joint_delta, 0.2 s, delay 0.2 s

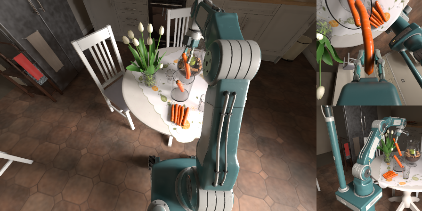R joints 2 34 64 9 100 -124, 556 12 335, -30 17 -94, -82 -55 16, 22. Base. Camera 14 154 721, 57 0 -82, 0 -100 0

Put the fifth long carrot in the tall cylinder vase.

R508548560496395476479 B500500500
